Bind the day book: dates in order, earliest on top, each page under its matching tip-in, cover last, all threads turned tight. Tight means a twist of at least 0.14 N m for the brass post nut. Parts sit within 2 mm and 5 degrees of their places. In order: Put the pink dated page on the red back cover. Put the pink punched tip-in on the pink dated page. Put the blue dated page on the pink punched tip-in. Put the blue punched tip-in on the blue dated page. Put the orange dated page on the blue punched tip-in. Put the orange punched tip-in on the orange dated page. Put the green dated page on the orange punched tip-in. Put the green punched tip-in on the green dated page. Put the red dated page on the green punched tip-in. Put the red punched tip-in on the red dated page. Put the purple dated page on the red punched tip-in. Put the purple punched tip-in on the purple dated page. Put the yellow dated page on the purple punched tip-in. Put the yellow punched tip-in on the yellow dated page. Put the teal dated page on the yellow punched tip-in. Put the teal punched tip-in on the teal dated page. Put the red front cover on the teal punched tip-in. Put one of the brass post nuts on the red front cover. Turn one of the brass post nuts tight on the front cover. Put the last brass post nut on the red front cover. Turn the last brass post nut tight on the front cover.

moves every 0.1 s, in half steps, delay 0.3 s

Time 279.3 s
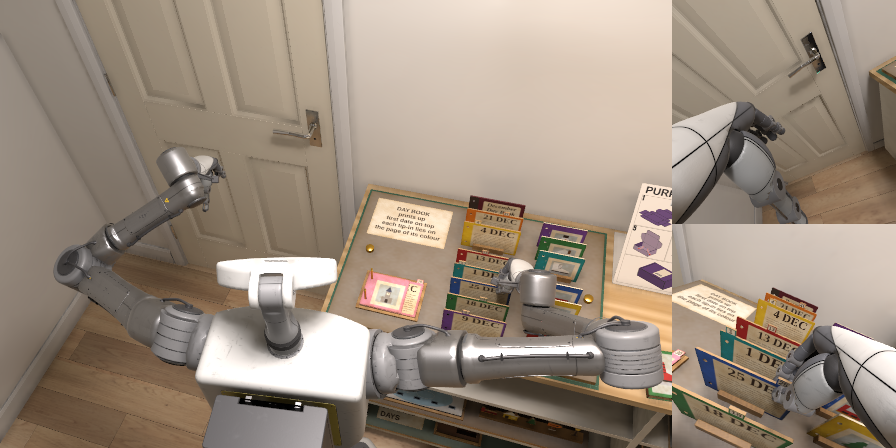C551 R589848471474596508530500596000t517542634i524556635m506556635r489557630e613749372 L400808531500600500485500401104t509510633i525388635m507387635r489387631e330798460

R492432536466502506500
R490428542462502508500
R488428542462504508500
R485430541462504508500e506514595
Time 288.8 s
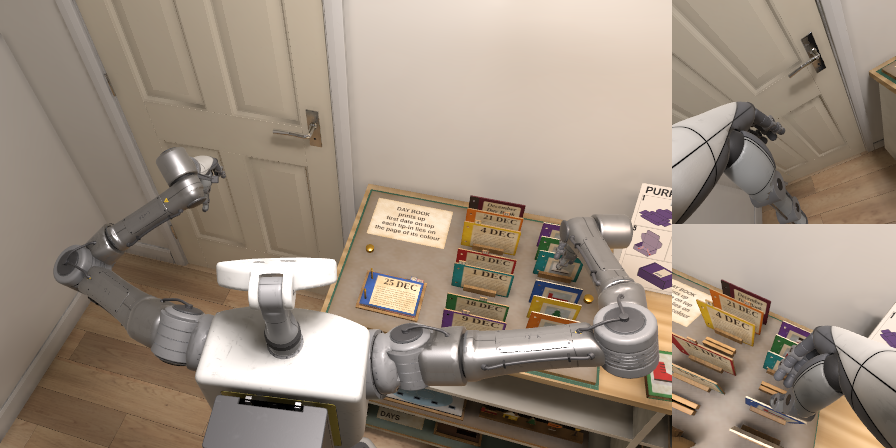C551 R628829477469594488531521593017t516534635i525567635m506567635r489568632e614749378 L400808531500600500485500401104t509510633i525388635m507387635r489387631e330799460

R507566486
R499556498500500500500
R497542499
R498522496
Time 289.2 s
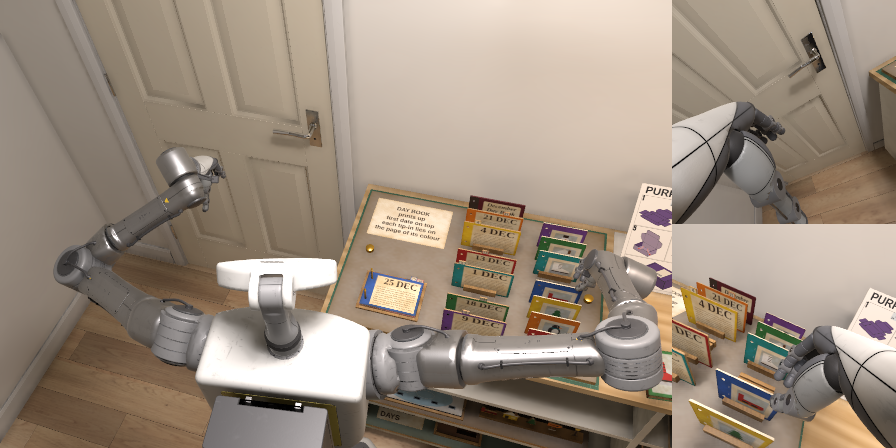C551 R638840469473596507529501596017t516534635i525567635m506567635r489567632e613748373 L400808531500600500485500401104t509510633i525388635m507387635r489387631e330799460

hold
R497496499
hold
Rt500503500i500498500m500498500r500498500
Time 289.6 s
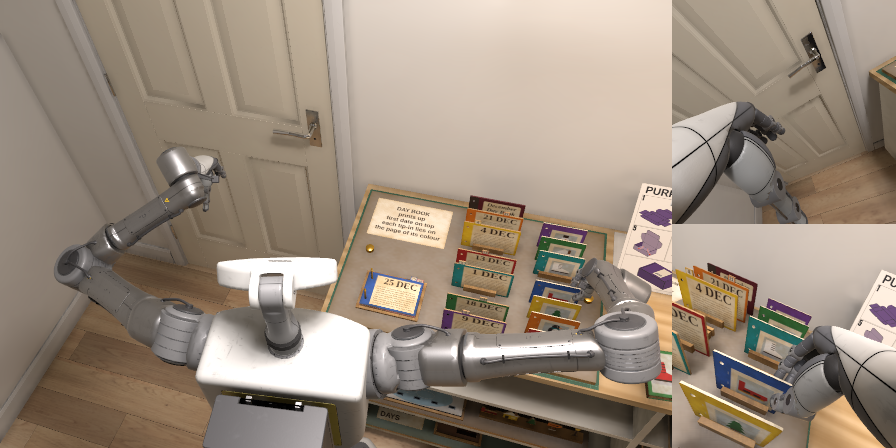C551 R638851469473596508529500596017t516534635i525567635m506567635r489567632e614751377 L400808531500600500485500401104t509510633i525388635m507387635r489387631e330799460

Rt501506500i500495500m500495500r500494500
Ri500495500m500495500
Rt501506500i500495500m500495500r500494500
Rt501505500i500495500m500495500r500494500
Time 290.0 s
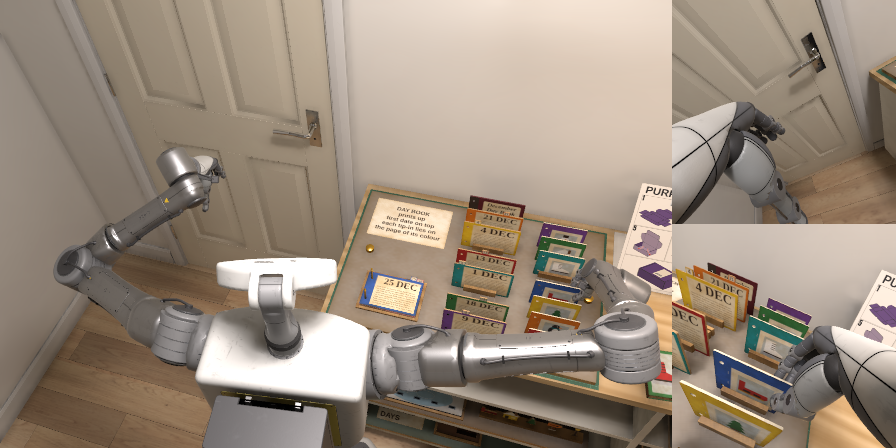C551 R638851469473596508529500596016t516534635i525567635m506567635r489567632e614751377 L400808531500600500485500401104t509510633i525388635m507387635r489387631e330799460

Rt501505500i500495500m500495500r500494500
Rt501505500i500494500m500495500
Rt501505498i500498499m500499499r500496500
Rt501514495i499494497m500497498
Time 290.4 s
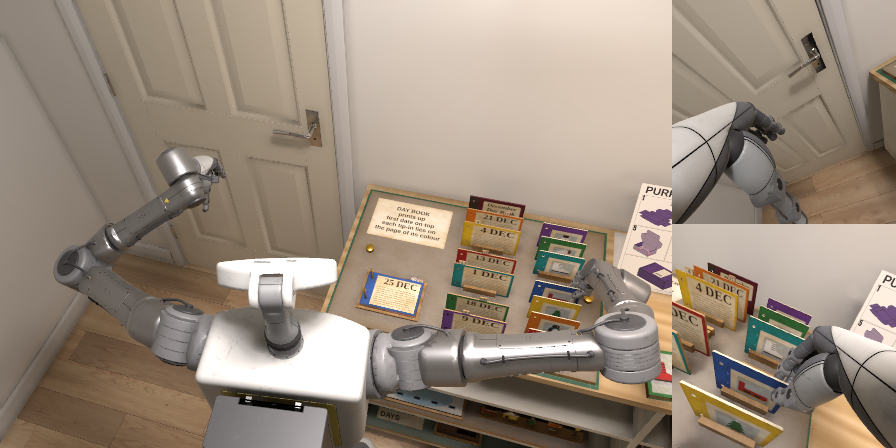C551 R638851469473596508529500596003t517542635i525561636m506560636r489559632e614751377 L400808531500600500485500401104t509510633i525388635m507387635r489387631e330799460

Rt502522490i498490495m500495496
Rt502522490i497488494m500493496
Ri497488495r500505500
hold
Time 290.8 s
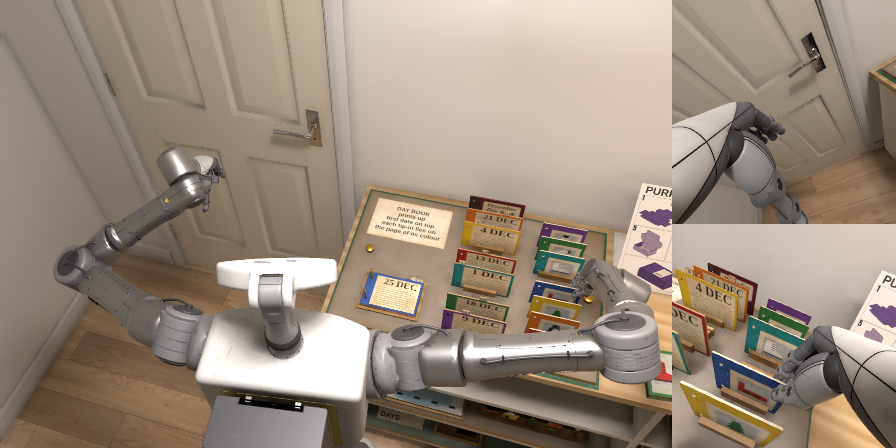C551 R638851469473596508529500596000t517544635i525558636m507559636r489554632e614751377 L400808531500600500485500401104t509510633i525388635m507387635r489387631e330799460

Rm499493497
Rr500500499
hold
Rt504519492r500499498
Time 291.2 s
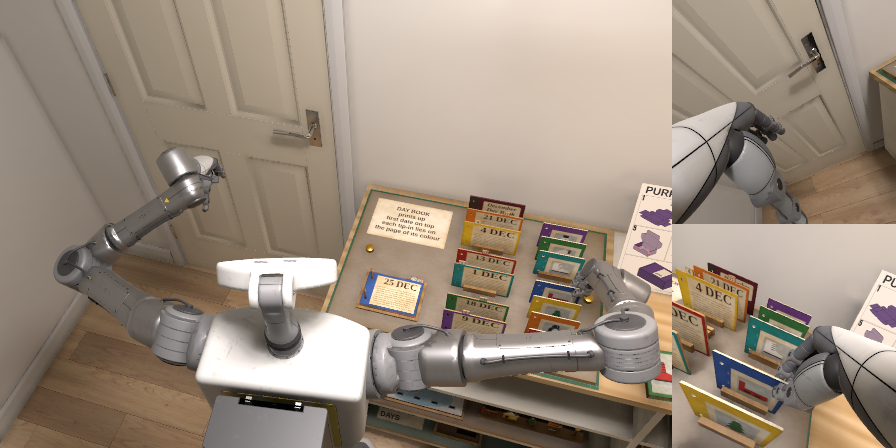C551 R638851469473596508529500596000t518545634i524559635m507559635r489556632e614751377 L400808531500600500485500401104t509510633i525388635m507387635r489387631e330799460

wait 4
R499482498
R497462499
R495438509490502502500
R495422518480502504500
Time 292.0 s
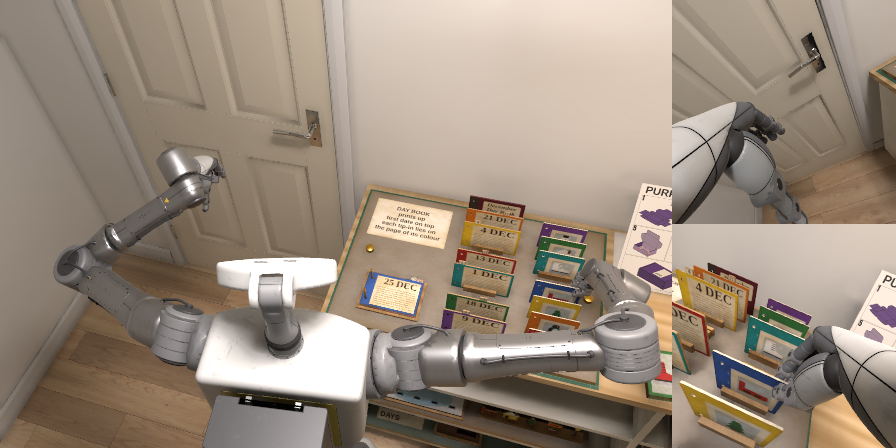C551 R638851469473596508529500596000t518545634i524558635m507559635r489557630e614751377 L400808531500600500485500401104t509510633i525388635m507387635r489387631e330799460

R491414530470502506500
R490416537464504507500
R490418542462504508500
R488420542460504509500e508514579
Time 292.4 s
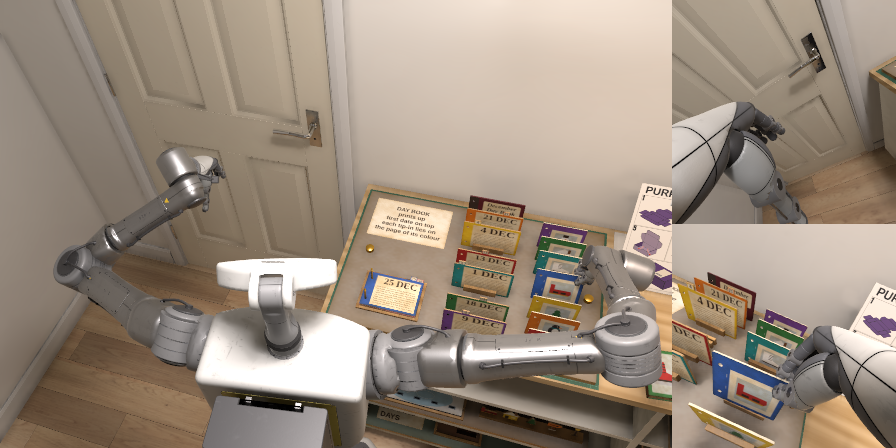C551 R637838471472596499530510595000t518545634i524559635m507559635r489557630e613749375 L400808531500600500485500401104t509510633i525388635m507387635r489387631e330798460

R477426538460504509500
R459434537459502507500
R428460531462502508500
R401484528466502508500
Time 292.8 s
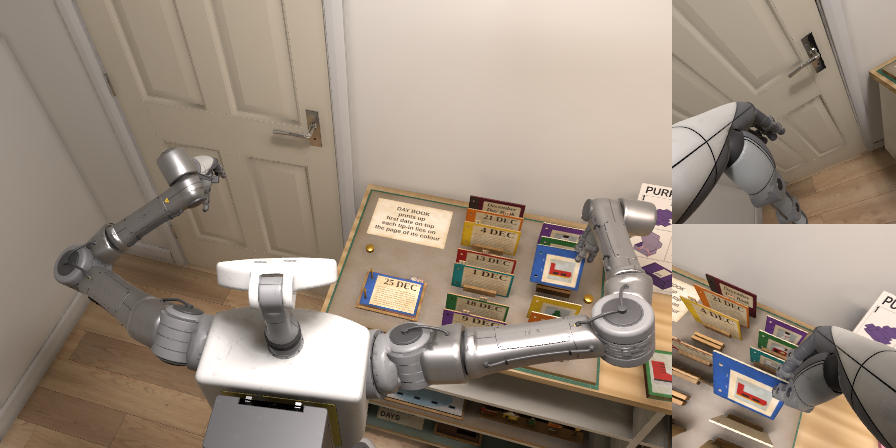C551 R635821479466590475532537587000t518545634i524559635m507559635r489557630e615751385 L400808531500600500485500401104t509510633i525388635m507387635r489387631e330799460

R387500521470502506500
R383506518472502506500
R383508516472502506500e488502564
R383510516473502507500e486502567
